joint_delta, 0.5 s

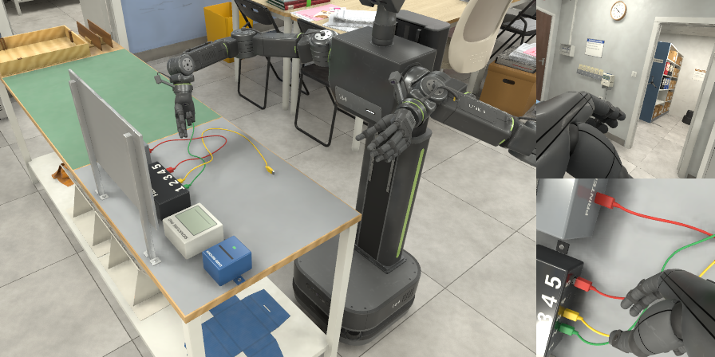R joints 71 69 -70 86 106 -69 124, 564 -334 148, 39 85 -36, -8 -36 -93, 28, tips 13 33 105, 18 73 105, 4 73 105, -8 32 50, -18 32 45. L joints -13 86 40 138 39 -67 120, 488 334 399, 81 -35 -46, -52 -79 -32, 81, tips 13 10 103, 18 -89 104, 3 -89 105, -11 -90 102, -24 -88 86. Torso joints 675. Base. Camera 1151 852 912, -50 -63 -60, -79 62 1

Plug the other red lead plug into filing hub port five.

R499500500498501500498499t500501500i500500500m500500500r500500500l500500500 L500503500501500499503500 B500501500
